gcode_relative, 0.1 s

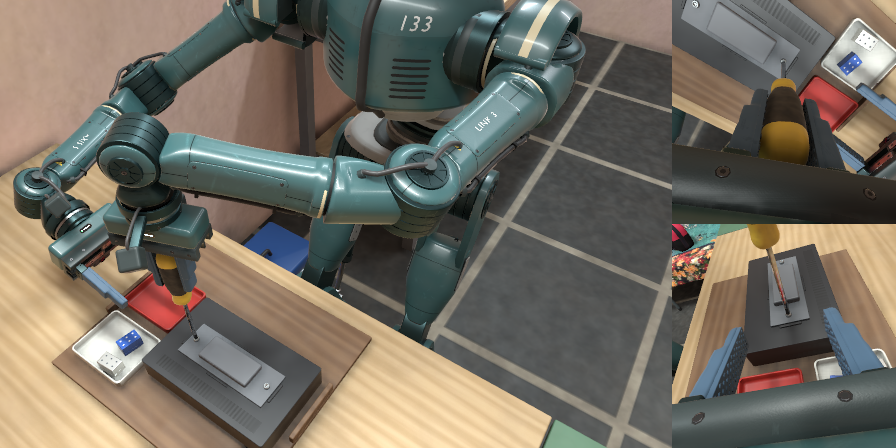R 530 -142 133, -1 93 -37, 100 0 -1, 66. L 530 -47 210, 1 0 -100, 35 -94 1, 29. Base. Camera 781 375 773, -58 -39 -72, -56 83 0

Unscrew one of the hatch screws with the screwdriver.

T2 G91 G1 X-1.1 Y0.5 Z0.0 A-0.1 B0.0 C11.6 S0.3
